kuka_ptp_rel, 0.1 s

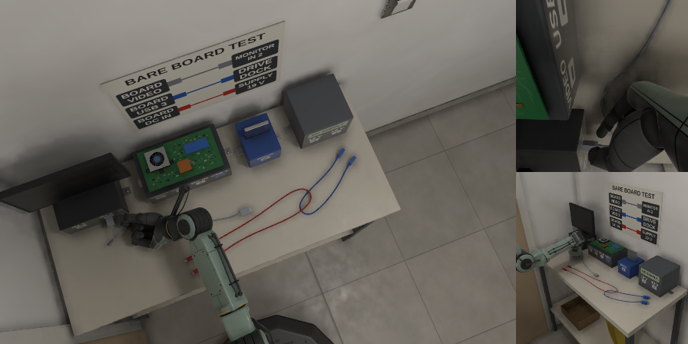R joints -9 18 78 45 -76 130, 667 276 57, 45 89 -9, -27 3 -96, 7, tips 20 37 149, 21 75 150, 8 52 90, -13 48 79. Torso joints 684. Camera 354 -27 1418, 25 -7 -97, -28 -96 0

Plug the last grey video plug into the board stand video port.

PTP_REL {A1 -0.42, A2 -0.44, A3 3.60, A4 -2.92, A5 -2.61, A6 2.16}
GRIP(7.3)
